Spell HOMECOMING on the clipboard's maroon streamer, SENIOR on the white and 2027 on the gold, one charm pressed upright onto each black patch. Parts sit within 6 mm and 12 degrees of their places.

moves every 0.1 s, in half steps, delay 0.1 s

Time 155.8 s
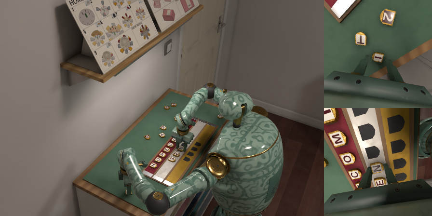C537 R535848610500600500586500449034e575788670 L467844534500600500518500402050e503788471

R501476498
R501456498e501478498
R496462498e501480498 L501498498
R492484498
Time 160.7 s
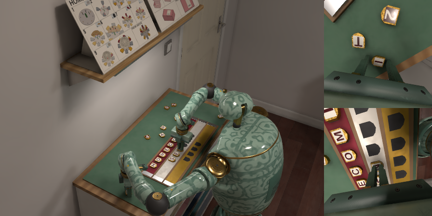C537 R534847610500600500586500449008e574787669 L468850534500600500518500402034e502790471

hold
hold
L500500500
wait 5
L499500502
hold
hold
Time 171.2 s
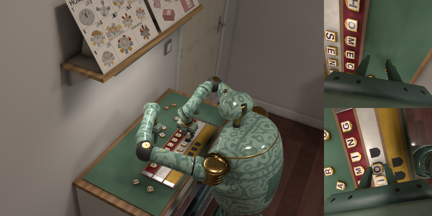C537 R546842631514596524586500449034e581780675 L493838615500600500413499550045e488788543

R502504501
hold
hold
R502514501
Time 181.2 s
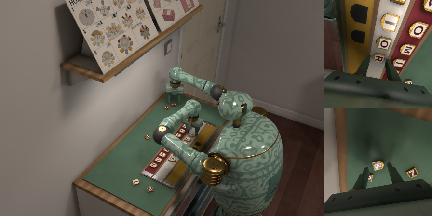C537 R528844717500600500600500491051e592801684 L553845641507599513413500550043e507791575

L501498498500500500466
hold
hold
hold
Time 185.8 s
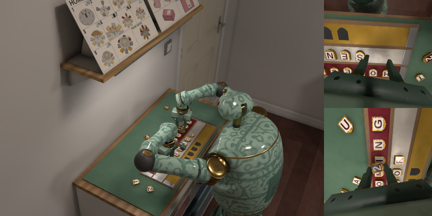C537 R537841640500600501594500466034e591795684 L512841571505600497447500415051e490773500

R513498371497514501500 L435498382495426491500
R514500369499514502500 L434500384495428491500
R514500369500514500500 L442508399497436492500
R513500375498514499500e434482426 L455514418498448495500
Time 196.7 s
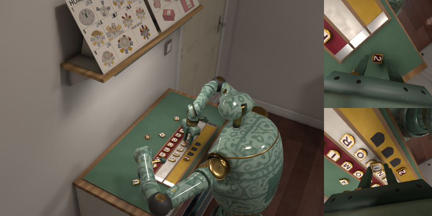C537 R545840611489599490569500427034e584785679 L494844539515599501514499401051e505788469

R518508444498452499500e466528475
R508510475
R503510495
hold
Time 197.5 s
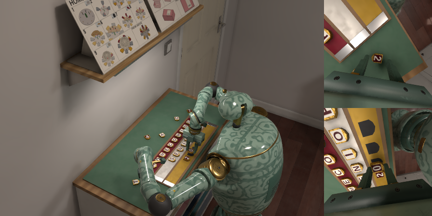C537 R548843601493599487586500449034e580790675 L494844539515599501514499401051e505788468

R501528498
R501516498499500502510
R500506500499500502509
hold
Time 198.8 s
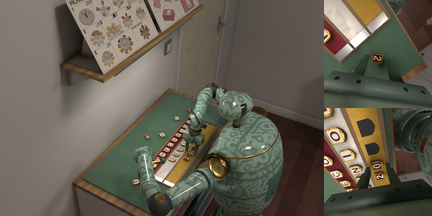C537 R548845601492599487586500449043e580791675 L494844539515599501514499401051e505788468

hold
hold
R502498501
hold
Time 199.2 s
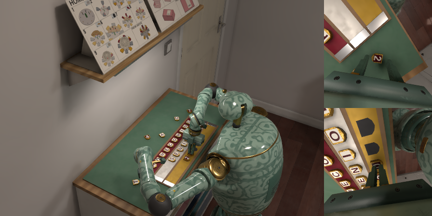C537 R548845601492599487586500449008e580791675 L494844539515599501514499401051e505788468

R500504500
R500510500
R500512500
R502510501
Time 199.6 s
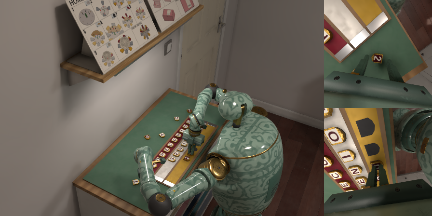C537 R548846601492599487586500449008e580792675 L494844539515599501514499401051e505788468

R502512501
hold
hold
L501512503500498500500
L501526503500496500500
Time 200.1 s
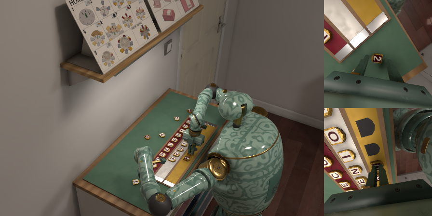C537 R548846601492599487586500449008e580792675 L494844539515599502514499401051e505788469

L501528503500496500500
L500522500
L500512500
hold
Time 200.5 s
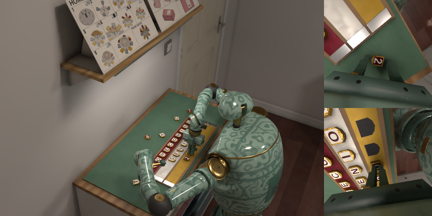C537 R548846601492599487586500449008e580792675 L494850539515599502516499401051e504789469

hold
L500498500500500500460
L500498500500500500460
L500498500500500500460
L501500503500500500490
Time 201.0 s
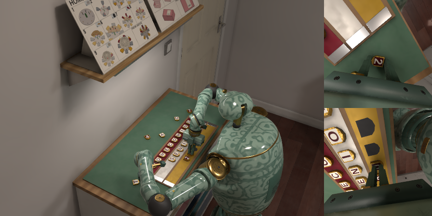C537 R548846601492599487586500449008e580792675 L494850539515599502516499401034e505789469

L501500503500500500490
L500500500500500500490
hold
hold
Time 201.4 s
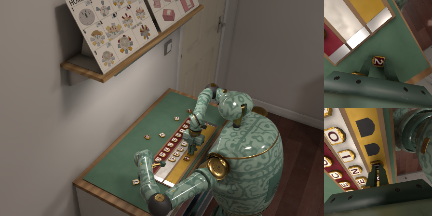C537 R548846601492599487586500449008e580792675 L494850539515599502516500401034e505789469

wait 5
L499500502
hold
hold
hold
R500492500 L502478501
R502476505501500498540 L505456504500504500500
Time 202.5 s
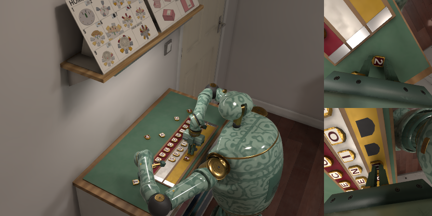C537 R548846601492599487586500449008e580792675 L494848539515599502516499401034e505789469

R502468537503508499540 L525452527500524500500
R506474574503514499539 L547464554500548500500
R508488608504520497500e577496557 L564482580500568500500
R507496623504524495500e588504558 L574494591500578500500
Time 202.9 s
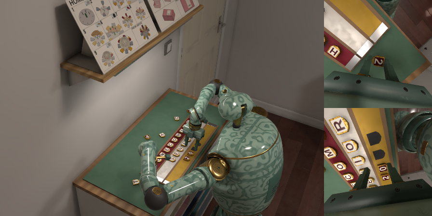C537 R549841615492599489581500441051e590788683 L502841549514599497486499401034e498781479

R507500628504526495500e591506551 L579500594501584498500
R507500628506526496500 L580500592501584498500
R508500630506526496500 L581500595501584498500
R509500629504526495500 L579500594501584498500
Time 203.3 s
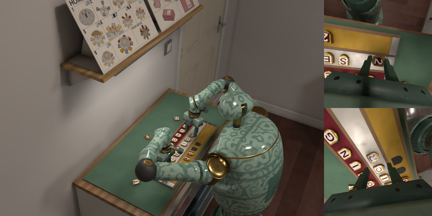C537 R550841642494600493569500427051e608789692 L518841569510599489432498427034e489772509

R509498629504526495500 L581500595501584498500
R506498630504526495500 L580500596501584498500
R505500627504526495500 L578500596503584499500
R506500630504526495500 L580500596503586499500e536524642
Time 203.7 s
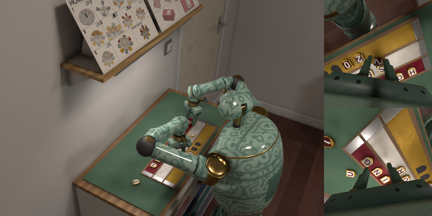C537 R552841669496600496554499416051e621789696 L535841589502599484402499479034e491771541

R507500628504524495500 L580500596501584498500e547530634
R508500626504524495500 L579502594501582498500e555526620
R506508612504522495500 L569504582503574499500e557524598
R505514587504518497500 L554506564503558499500e548526572
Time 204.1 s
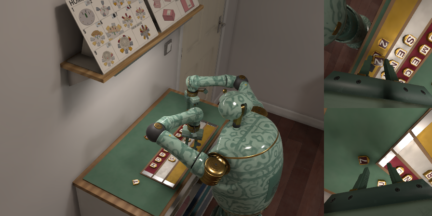C537 R553842695499600498539499408051e626790696 L551841608494599485407500536034e502776567

R502514547504510497500 L528508538503532499500e527522540
R498512517 L510508516503512499500e508516515
L501506503
R499500497502500501500
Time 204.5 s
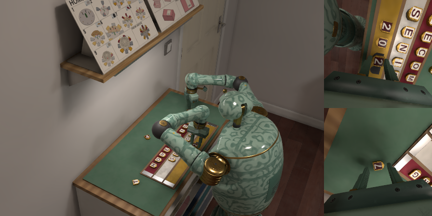C537 R553844701501600499535499406051e625792696 L555843612492599487413500550034e505780572

hold
hold
hold
hold
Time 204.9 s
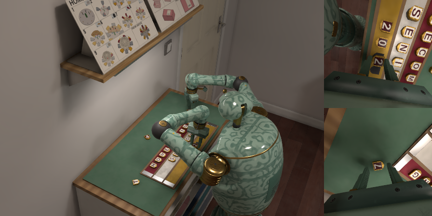C537 R553844701500600500534500406051e625792696 L555843613492599488413500550034e505780572

R499500497
hold
hold
hold
L499516497
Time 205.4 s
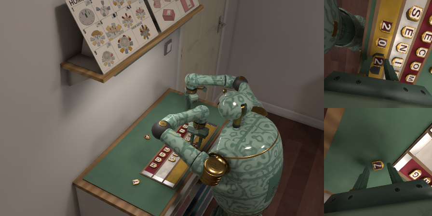C537 R553844701500600500535500406051e625792696 L555843613492599488413500550034e505780572

L500530496
L500528496
L501516498500502500510
L501508498500502500509
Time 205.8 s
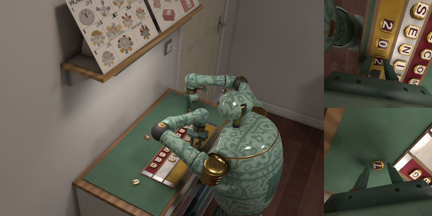C537 R553844701500600500535500406051e625792696 L554848612492599487413500550043e505784572

hold
hold
L500496500
L500486500
L500478500
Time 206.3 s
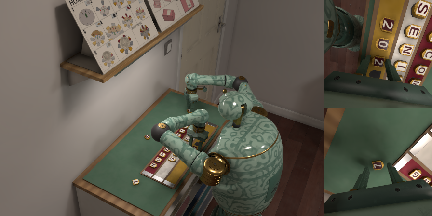C537 R553844701500600500534500406051e625792696 L554848612492599487414500550043e505783572

L501482498
hold
hold
hold
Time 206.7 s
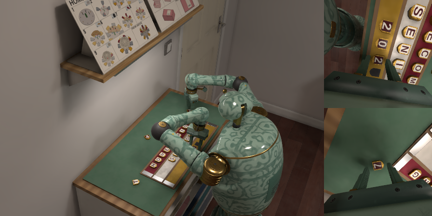C537 R553844701500600500534500406051e625792696 L554845612492599487414500550043e505781572

L500500500500500500466
hold
hold
hold
L503502499
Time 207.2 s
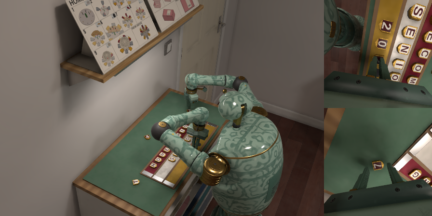C537 R553844701500600500534500406051e625792696 L554845612492599487414500550008e505781572

L503508499
L501510498
L501510498
L501512498
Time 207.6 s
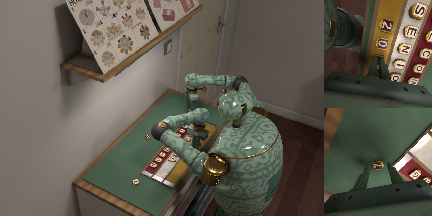C537 R553844701500600500534500406051e625792696 L554846612492599488414499550008e505782572

hold
hold
R496514498500504500500
R494526495500506500500
R495528496
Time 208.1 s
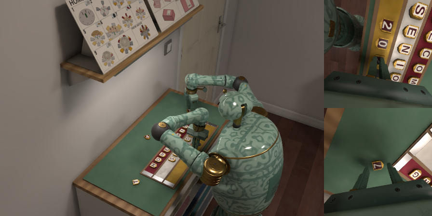C537 R553846700500600500533500406051e624793696 L554846612492599488414499550008e505782572

R499522497
R501512498
hold
hold
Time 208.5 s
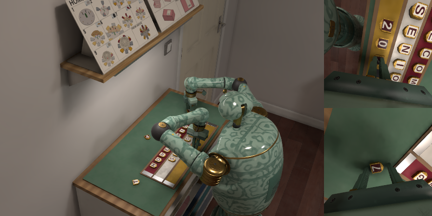C537 R552850700500600500532500405051e624795696 L554846612492599488414500550008e505782572

R500498500500500500460
R499498502500500500460
R499498502500500500460
R500500500500500500490
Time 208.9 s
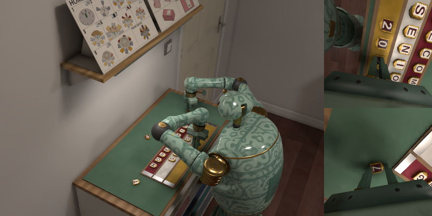C537 R552850700500600500532500405034e624795696 L554846612492599488414500550008e505782572

R500500500500500500490
R500500500500500500490
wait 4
R502476501 L501494498
R503454495500498500500 L495476496500498500538
R504452464500492500500 L479458479503500499500
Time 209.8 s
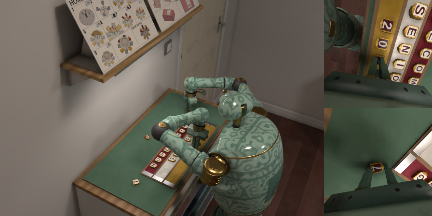C537 R552847700500600500532500405034e625792696 L554845612493599487414500550008e505780571

R507466430500482500500 L459454460505500498500e460480441
R508482404500476500500 L442470445509500495500
R509492389498472499500 L433488437510500494500
R510500383498470499500 L430498433510500494500
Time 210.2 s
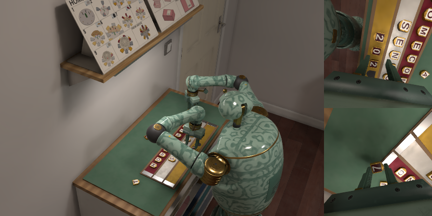C537 R554841685500600501544501410034e625789696 L545838603495600493413499550046e494779555

R512500384498468499500 L431500436510500494500
R514500380498468499500 L439500442507500495500e464530396
R512498379498468499500 L451500454506500496500
R512500379498468499500 L471500473
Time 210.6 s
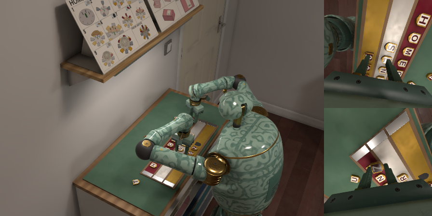C537 R556841661500600500563500423034e618788695 L532838591499600499413500550046e486785533

R511500381498470499500
R512500384498470499500
R511500385498470499500
R510504396499472502500
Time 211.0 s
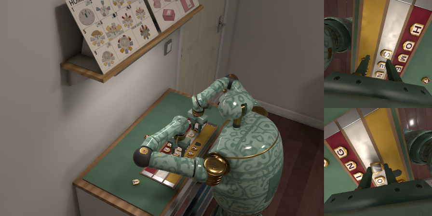C537 R559841636500600501579500439034e603785690 L529838589500600500413499550046e486785531

R507506417497478501500
R504508451498488499500
R502510481
hold
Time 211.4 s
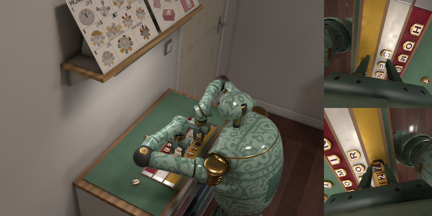C537 R560842622500600500586500449034e594785685 L529838589500600500413499550046e486785531

hold
R500500500
hold
hold
hold
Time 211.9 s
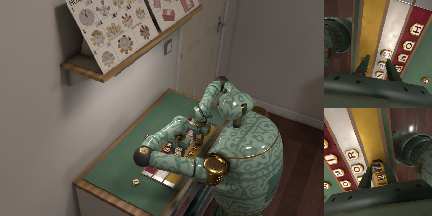C537 R560843622500600500586500449034e594785685 L529838589500600500413499550046e486785531

hold
hold
R502498501
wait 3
R502516496
R502530496e495534502
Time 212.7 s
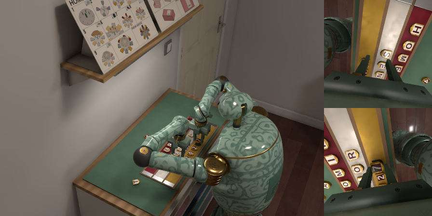C537 R560843622500600500586500449034e594786685 L529838589500600500413499550046e486785531

R502530496e496532503
R501518498499498502510
R501506498499498502509
R500500500500500500500
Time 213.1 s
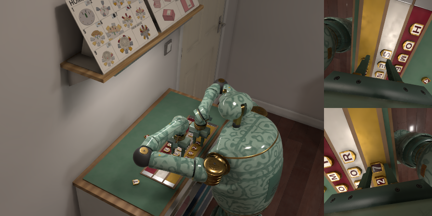C537 R560849622500600500586500450044e594791686 L529838589500600500413499550046e486785531

hold
R500498500
R501488498
R501478498
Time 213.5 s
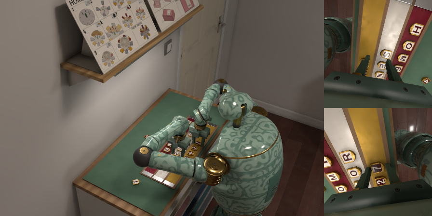C537 R560848622500600500586500449043e593790686 L529838589500600500413499550046e486785531

R501482498
hold
R502498501
hold
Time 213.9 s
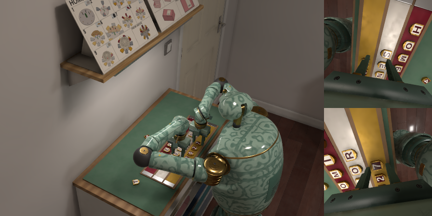C537 R560846622500600500586500449043e594788686 L529838589500600500413499550046e486785531

R503500499500500500466
R501500498
hold
hold
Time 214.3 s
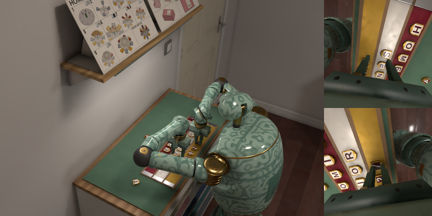C537 R560846622500600500586500449008e594788686 L529838589500600500413499550046e486785531

hold
R500504500
R500510500
R500512500
R502510501
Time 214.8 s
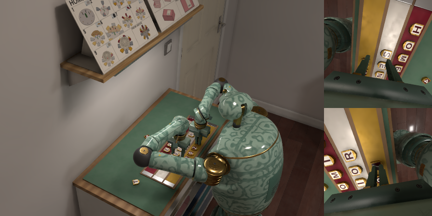C537 R560847622500600500586500449007e594789686 L529838589499600500413499550046e486785531

R503512499
hold
hold
R503494499 L468486484500500500540
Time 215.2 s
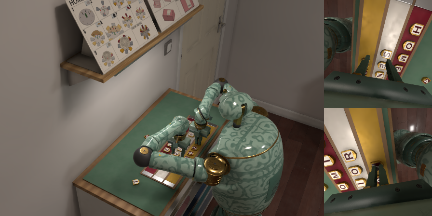C537 R560847622500600500586500449007e594789686 L529838589500600500413499550046e486785531

R504472506500500500540 L435472469500500500540
R513442533500500500540 L408460456500500500540
R529424565500500500540 L400454450
R539434594500500500540 L394452449
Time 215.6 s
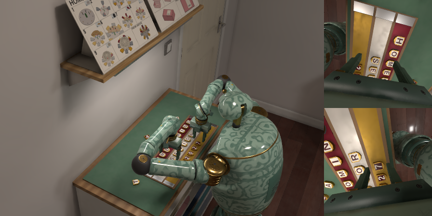C537 R563837628500600500586500449058e602782689 L512831580500600501413500550090e486783514

R545452608500500500532 L396456450
R548462617e630510529 L410466457
R548464612501500498500 L434478466
R541466595 L459488480
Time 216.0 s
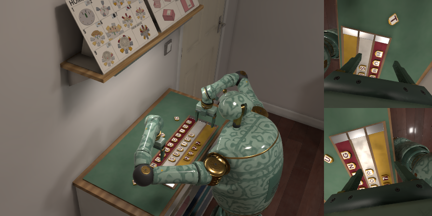C537 R572828652499600499586500449090e629782696 L494824571500600501413500550090e488783500

R530470572 L480496490
R518478546 L493498497
R511488523
R505496509
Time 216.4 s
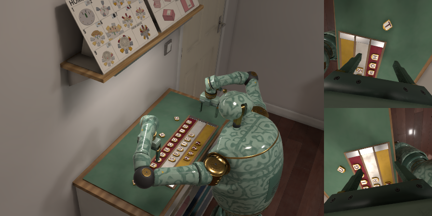C537 R576823662500600499586500450090e639782696 L491823570500600500413500550090e489783499

hold
hold
hold
hold
